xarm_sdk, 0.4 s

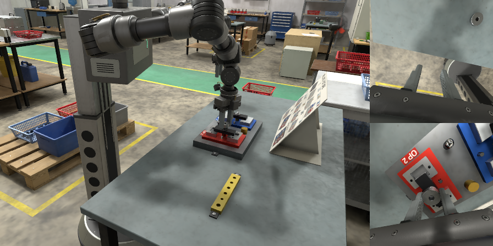R 523 -129 947, 0 -1 -100, 65 76 -1, 35. L 459 431 1001, 0 0 -100, -31 -95 0, 40. Base. Camera 513 -1127 1422, -14 89 -44, 98 17 3
right.set_servo_cartesian([523.4, -129.3, 947.2, -179.6, 0.0, 139.1])
right.set_gripper_position(268)
left.set_servo_cartesian([459.1, 430.9, 1000.8, 179.9, -0.1, -18.1])
left.set_gripper_position(313)
base.move(0.0, 0.0, 0.0)

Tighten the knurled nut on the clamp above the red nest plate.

right.set_servo_cartesian([523.5, -129.2, 947.0, -180.1, 0.2, 103.8])
right.set_gripper_position(11)
left.set_servo_cartesian([459.0, 431.0, 1000.8, 180.0, -0.1, -18.1])
